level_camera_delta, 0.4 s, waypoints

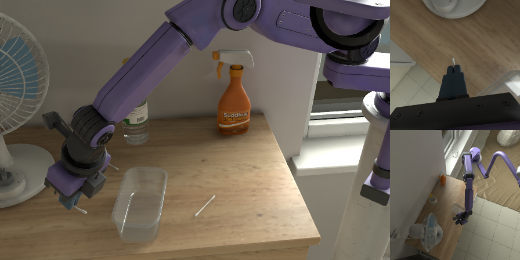R -227 534 549, -37 90 23, 54 0 84, 1. Camera 624, 0 57 82, 100 0 0

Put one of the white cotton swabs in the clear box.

R544476520498530496499
